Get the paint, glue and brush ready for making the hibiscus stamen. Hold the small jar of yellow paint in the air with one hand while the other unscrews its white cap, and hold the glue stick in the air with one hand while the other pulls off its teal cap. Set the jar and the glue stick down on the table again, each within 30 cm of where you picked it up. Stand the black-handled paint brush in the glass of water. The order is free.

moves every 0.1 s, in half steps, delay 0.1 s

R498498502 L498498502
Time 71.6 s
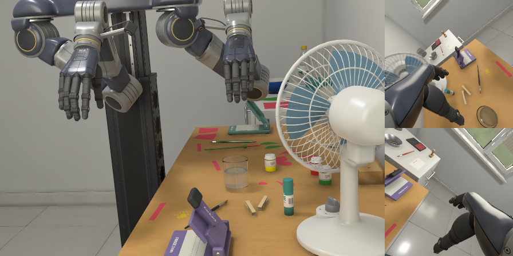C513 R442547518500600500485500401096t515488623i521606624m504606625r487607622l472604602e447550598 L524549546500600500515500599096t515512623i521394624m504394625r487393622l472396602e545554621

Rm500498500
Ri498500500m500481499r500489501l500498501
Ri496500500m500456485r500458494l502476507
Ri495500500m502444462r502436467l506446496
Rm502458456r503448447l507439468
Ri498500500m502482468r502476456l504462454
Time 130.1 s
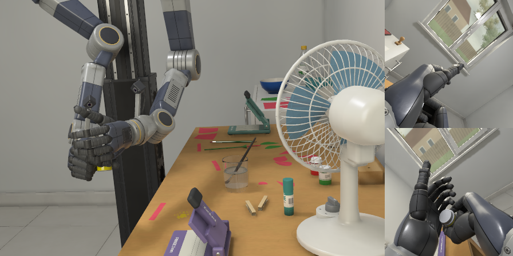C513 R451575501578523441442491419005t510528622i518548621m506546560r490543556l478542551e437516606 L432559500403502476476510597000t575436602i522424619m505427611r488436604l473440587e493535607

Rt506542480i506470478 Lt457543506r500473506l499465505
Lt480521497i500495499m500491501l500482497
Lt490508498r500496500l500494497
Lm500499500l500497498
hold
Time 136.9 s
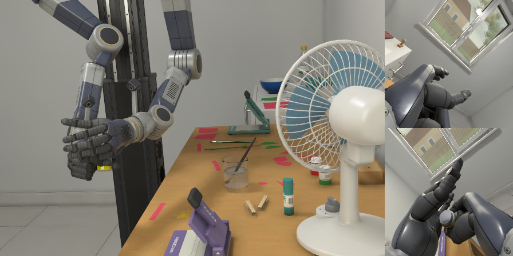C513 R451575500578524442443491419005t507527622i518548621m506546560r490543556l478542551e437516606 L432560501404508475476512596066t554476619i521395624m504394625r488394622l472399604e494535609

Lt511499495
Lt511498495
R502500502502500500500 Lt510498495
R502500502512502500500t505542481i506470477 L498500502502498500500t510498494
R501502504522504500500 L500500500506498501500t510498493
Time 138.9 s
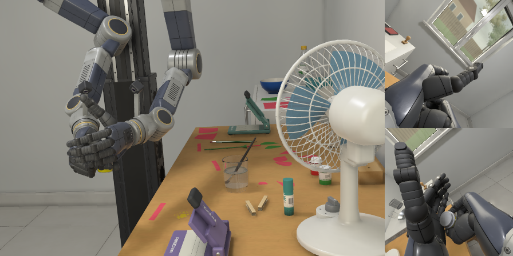C513 R451577502576541449439519423005t504528622i518548621m506546560r490543556l478542551e443511611 L433562501404506473473507596051t603460579i521395624m504394625r488394622l471396602e494535609

hold
hold
Lt500499500
Lt499491499i500493497m500497500r500499499
Lt489471499i502484493m500484497r499492497l500498499
Lt473451498i504471482m500470490r498484494l497495497
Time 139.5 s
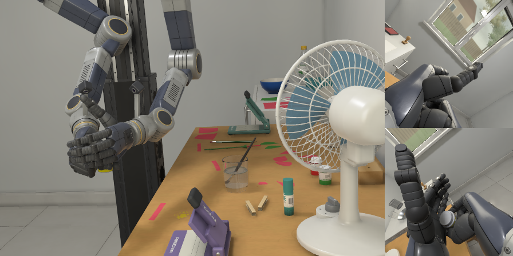C513 R451577502576541449438519423005t506528622i518548621m506546560r490543556l478542551e443511611 L433562501404505473473507596050t603458579i521393624m504393625r488393622l471396602e494535609

Lt455448497i505473480m500462481r496471484l493489492
Lt457462497m501474484r496474483l491483485
Lt480484497m501486489r497483486l493488489
Lt496496499i500496495m500493493r498492492l496492492
Lt502502502i499516511m500504504r499497497
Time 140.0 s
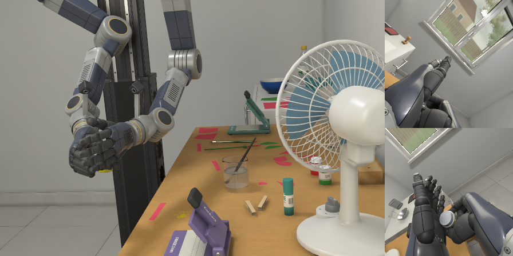C513 R451577502576541449438519423005t506528622i518548621m506546560r490543556l478542551e443511611 L433562501404505473473507596027t558398576i526361602m504352607r483361604l462380589e494535609

Lt500511512i497568515m500545522r501519513l499505504
Lt493521520i495595484m501596506r505575516l505543518
Lt479529522i495576452m501600458r507602478l514578498
Lt475523515m500562439r506578444l516575463
Lt480513507m500517454r503531444l520538452
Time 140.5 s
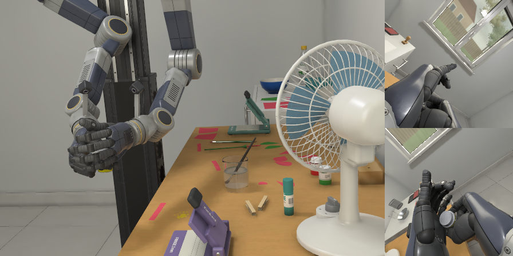C513 R451577502576541449438519424005t506528622i518548621m506546560r490543556l478542551e443511611 L433562501404505473473507596000t555420596i521455591m505443611r487432616l459426606e494535609

Rt511531489i503483489 L496498510t488513503i499500494r501502469l513512454
Lt490513502i498499496m500500495r500498486l507506455
Rt511533488i504481487 Lt491511503i498505501m501502506r500501505l509512463
Rt511537485i505477484 Li499504502m501499511r499498511l506506494
Rt511541481i505474480 Li501498509m501498511l503488507
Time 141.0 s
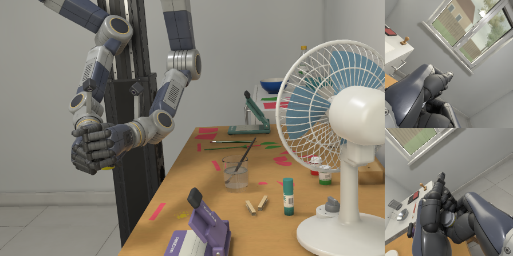C513 R452576503574542447437516424004t508528622i518547621m506546559r490543556l478542551e443510614 L433562500404505473474508596000t538422604i520459568m505461566r491463568l471454592e493535608

Rt511543480i506473479 Lt498504501i503497511m500497512r498496512l504487507
Rt511543479 Lt498501500i503497511m499496512r498495512l503486505
Li501495511m499495512r499493511l503489504
Li500494511m499493512r500492511l501492503
Rt507536485i505476484 Li500494511m500492511r500491511l500494503
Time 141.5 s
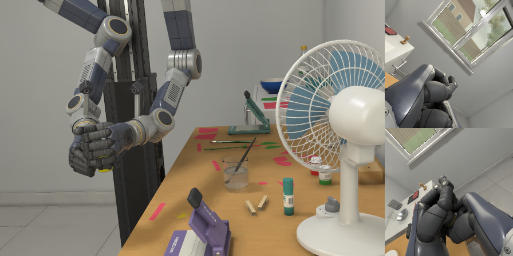C513 R451577502575542449438518424004t511528622i518548621m506546560r490543556l478542551e443511612 L433562501404505473474507596000t538433604i522458579m505456586r488458586l474436601e494535609

Rt505530490i503481489 Li500492510m500491511r500490510l500495502
Li500491509m500490510r500489509l500495502
Li500493508m500489510r500488509l500495502
Li500496507m499487509r500487508l501495502
Li500498506m500486508r500486507l501495502
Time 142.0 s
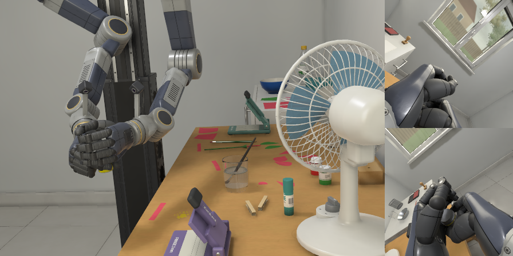C513 R451577502576541449438519423005t512528623i518549622m506546560r490543556l478542551e443511611 L433562501404505473473507596000t536432603i522446596m505442603r489442602l473426606e494535609

Li499498505m500485507r500485506l501495501
L498494502495500505500i499497505m500484506r500488505l500494501
Rt504529489i504479487 L498488500490500509500i500497505m500487505r500491504l500493500
L500488500490500511500i500497505m500490504r500494504l500494500
L500488500490500511500i500497505m500493504r500495503l500494500
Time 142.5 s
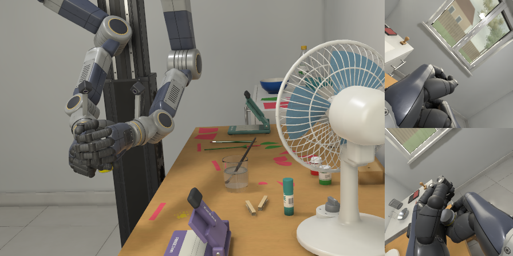C513 R451577502576541449438519424005t512528623i518549622m506546560r490543556l478542551e443511611 L433560501404501473473509596000t536432603i521442605m505419615r488422612l472417608e494535609

L500492502493500507500i500497505m500494504r500495503l500495500
Li500497504m500495503r500495503l500494499
Rt503529489 Li500497504m499494503r500495503l499494499
Li500496504m499494503r499495503l499494498
Lt499502500i500513491m500521496r500522496l500515503
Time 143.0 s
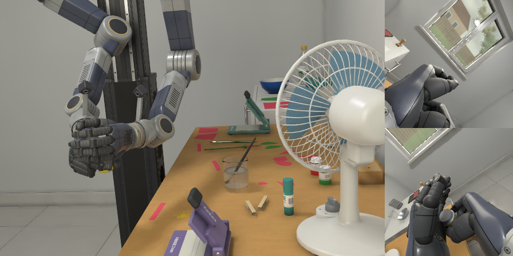C513 R451577502576541449438519423005t512528623i517549622m506546560r490543556l478542551e443511611 L433559501404495473472512595000t536432603i521437613m505409621r488413618l472407607e493535607

Lt499501498i500525457m501552462r501552460l505550490
L498498502t497499497i500520451m501549442r502546440l508558461
Rt502529489 Lt499501500i500507465l508536446
Lt500502501i499500490l502508456
Lt500503501i500499496l499497481
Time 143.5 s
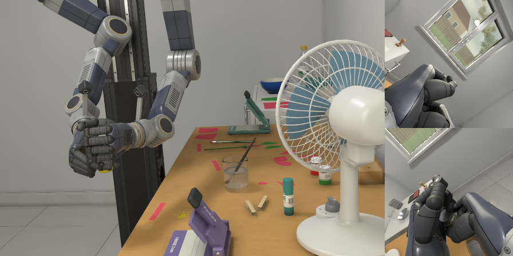C513 R451577502576541449438519423005t511528623i517549622m506546560r490543556l478542551e443511611 L433559501404495473472512595000t534432601i521459567m505459570r490463564l479465573e493535607

Lt499501500i500500498l500496484
Li500499498l499495484
Ll500495485
Rt506532488i505477486m500499503 L500500502500500500500t499500500l499494484
Rt507536485i506474482 L496502499501498494500t499500499l499493483
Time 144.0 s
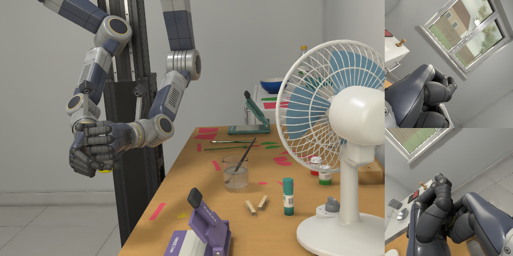C513 R451577502575542449438519424005t508528622i518549621m506546559r490543556l478542551e443510611 L433559501404495472472512595000t535435603i520458564m505460564r490462559l479466567e493535607

Rt508540482i507471479 L494506499502496486500
Rt508541480i507470477 L492508499503494482500l499492481
L492508497503494484500l498492483
Ll498492483
L498502500500500498500l498491483
